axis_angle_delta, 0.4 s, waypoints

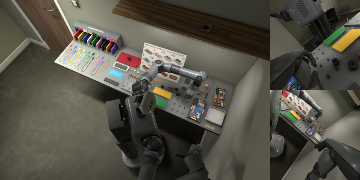R 276 -317 1180, -4 -24 -97, 65 73 -21, 96, tips 17 -13 122, 29 106 123, 6 107 125, -18 107 121. L 479 197 857, -10 0 -100, 73 68 -7, 4, tips 18 -31 107, 25 -59 108, 6 -44 74, -13 -40 66. Base. Camera 14 -427 2304, 2 48 -88, 98 -20 -8

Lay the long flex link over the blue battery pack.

right position: 0.0 0.0 0.0; thumb: 0.0 0.0 0.0; index: 0.0 0.0 0.0; ring: 0.0 0.0 0.0
left position: -6.2 8.3 0.0; rotation: 0.17 -0.01 -0.99 26.5; gripper: 0.5; thumb: 0.0 0.0 0.0; index: 0.0 -0.1 0.0; middle: 0.0 0.0 0.1; ring: 0.0 0.0 0.2
base: 0.0 0.0 0.0
